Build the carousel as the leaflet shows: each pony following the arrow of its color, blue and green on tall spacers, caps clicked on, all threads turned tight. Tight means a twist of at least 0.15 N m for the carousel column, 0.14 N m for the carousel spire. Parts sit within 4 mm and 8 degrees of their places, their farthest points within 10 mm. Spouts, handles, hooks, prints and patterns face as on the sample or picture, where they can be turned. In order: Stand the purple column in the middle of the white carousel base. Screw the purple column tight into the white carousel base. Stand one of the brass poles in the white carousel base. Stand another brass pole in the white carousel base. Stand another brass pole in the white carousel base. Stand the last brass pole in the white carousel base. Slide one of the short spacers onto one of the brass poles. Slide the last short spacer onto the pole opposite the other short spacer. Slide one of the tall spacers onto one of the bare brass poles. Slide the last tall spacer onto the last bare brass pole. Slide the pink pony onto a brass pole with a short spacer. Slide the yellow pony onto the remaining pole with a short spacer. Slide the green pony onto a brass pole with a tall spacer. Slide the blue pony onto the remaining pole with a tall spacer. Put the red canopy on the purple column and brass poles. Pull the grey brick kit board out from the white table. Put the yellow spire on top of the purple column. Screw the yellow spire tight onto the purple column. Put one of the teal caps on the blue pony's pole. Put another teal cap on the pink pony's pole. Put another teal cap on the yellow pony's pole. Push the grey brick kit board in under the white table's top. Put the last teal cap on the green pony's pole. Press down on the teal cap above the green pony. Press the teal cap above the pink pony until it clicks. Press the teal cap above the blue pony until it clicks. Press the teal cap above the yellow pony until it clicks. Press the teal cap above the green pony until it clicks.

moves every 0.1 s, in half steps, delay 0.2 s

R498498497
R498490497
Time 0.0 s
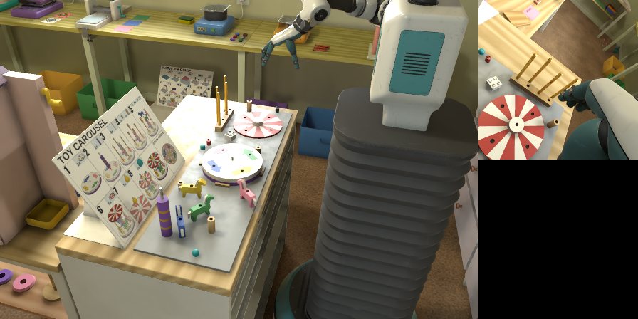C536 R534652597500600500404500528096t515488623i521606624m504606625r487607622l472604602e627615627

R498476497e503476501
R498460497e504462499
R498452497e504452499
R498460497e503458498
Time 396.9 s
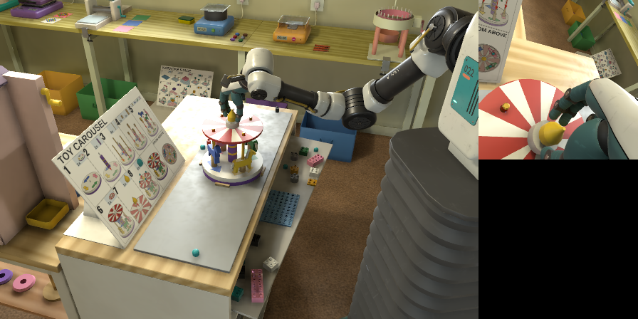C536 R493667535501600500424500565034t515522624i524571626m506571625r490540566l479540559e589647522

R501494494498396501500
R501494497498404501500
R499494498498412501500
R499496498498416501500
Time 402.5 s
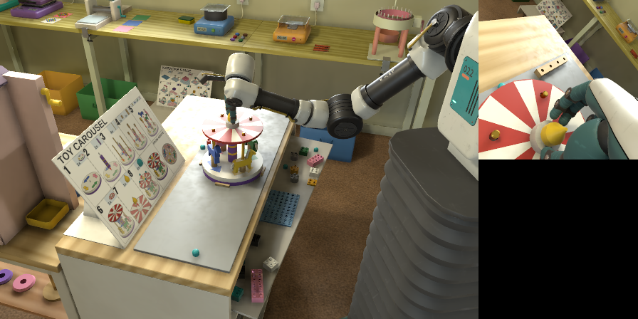C536 R493667534501600499472501596035t515522624i524572625m506572626r490541565l479539559e576650505

R501496497500390500500
R501496494498390501500
R501496494498394501500
R502494496498396501500
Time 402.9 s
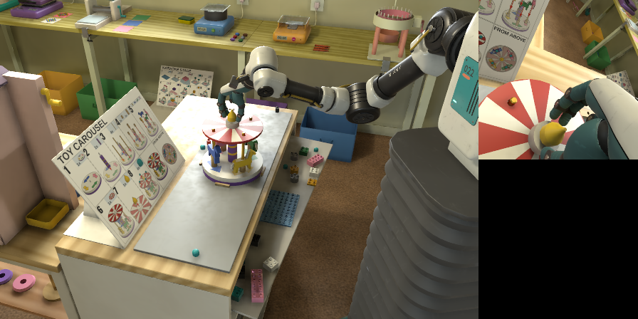C536 R493668534501600501413501549035t515522624i524572625m506572626r490540566l479539560e592644528

R501494497498404501500
R501494497498412501500
R499496498498416501500
R499496498498418501500
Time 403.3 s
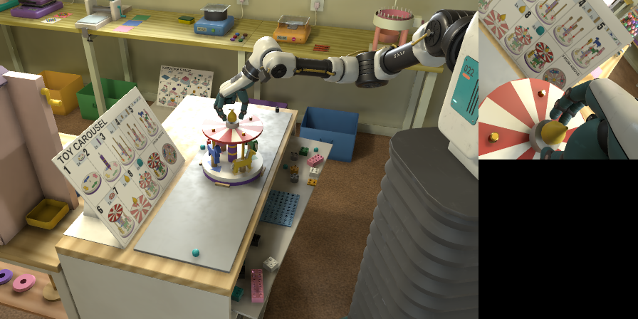C536 R493668534501600501402501479035t515522624i524572625m506572626r490540566l479539560e595629542

R499496498498416501500
R501496497500412500500
R501496497500404500500
R501496494500412500500
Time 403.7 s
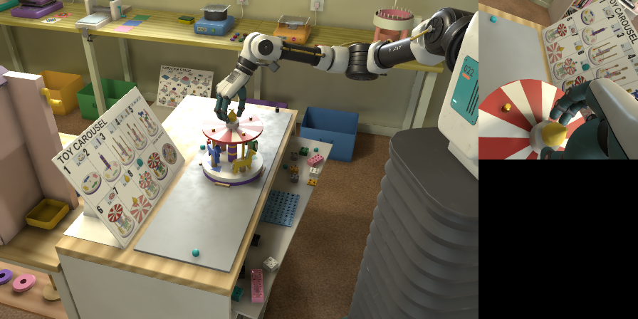C536 R493668534500600501432500427035t515522624i524572625m506572626r490540566l479539560e583628538

R501496494500426500500
R504496495502452499500
R505496497502476499500
hold
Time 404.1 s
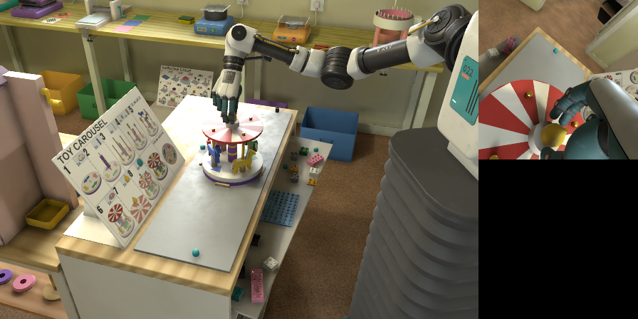C536 R492667534499600499483499402035t515522624i524572625m506572626r490540566l479539560e565625526

R504496499
hold
Rt500505500i500496500m500494499
hold
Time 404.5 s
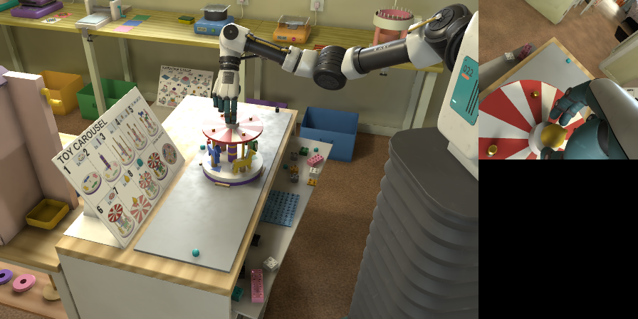C536 R493667534500600500488500401035t515522624i524572625m506572626r490540566l479539560e564625526

R503496498i500496500
Rt500499500i500496500m500496500
Ri500496500m500496500
Ri500496500m500496500
